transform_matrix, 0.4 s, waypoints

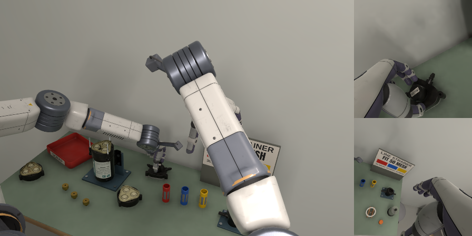R 514 -216 473, 0 0 -100, 100 0 0, 96, tips 15 -12 123, 21 106 124, 4 106 125, -13 107 122, -28 104 102. L 741 146 54, -1 1 -100, -86 -50 0, 46, tips 15 -16 124, 24 -77 125, 6 -78 125, -10 -40 66, -21 -39 60. Camera 13 -544 875, 66 55 -52, 67 -74 6
right matrix: -0.001 1.000 0.000 0.514 1.000 0.001 -0.001 -0.216 -0.001 0.000 -1.000 0.473; gripper: 0.096; thumb: 0.015 -0.012 0.123; index: 0.021 0.106 0.124; middle: 0.004 0.106 0.125; ring: -0.013 0.107 0.122; little: -0.028 0.104 0.102
left matrix: 0.503 -0.864 -0.006 0.741 -0.864 -0.503 0.014 0.146 -0.015 -0.002 -1.000 0.054; gripper: 0.046; thumb: 0.015 -0.016 0.124; index: 0.024 -0.077 0.125; middle: 0.006 -0.078 0.125; ring: -0.010 -0.040 0.066; little: -0.021 -0.039 0.060

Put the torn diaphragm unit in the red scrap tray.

right matrix: -0.001 1.000 0.000 0.514 1.000 0.001 -0.001 -0.216 -0.001 0.000 -1.000 0.474
left matrix: 0.431 -0.902 -0.002 0.722 -0.902 -0.431 0.008 0.152 -0.008 -0.001 -1.000 0.136; gripper: 0.085; thumb: 0.015 0.006 0.124; index: 0.024 -0.100 0.125; middle: 0.006 -0.100 0.125
